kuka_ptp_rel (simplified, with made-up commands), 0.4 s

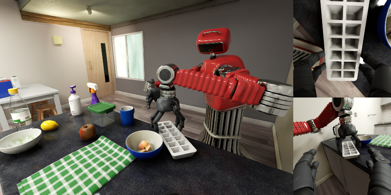R joints 88 -4 -74 72 136 -42 28, 485 331 96, -34 94 -10, 94 32 -14, 126, tips 18 -74 147, 18 74 147, -18 74 147, -18 -74 147. L joints 89 87 -59 108 -87 101 41, 459 504 29, 0 0 -100, 94 34 0, 84, tips 18 52 147, 18 -48 147, -18 -48 147, -18 51 146. Torso joints 170. Camera 487 1031 335, 10 -95 -30, -99 -10 -3

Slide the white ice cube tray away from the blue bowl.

R: PTP_REL {A1 -0.02, A2 -0.02, A3 0.02, A4 -0.07, A5 0.02, A6 -0.05, A7 -0.04}
L: PTP_REL {A1 -1.67, A2 6.74, A3 -0.43, A4 -0.26, A5 1.48, A6 -2.65, A7 -13.47}
L: GRIP(68.6)
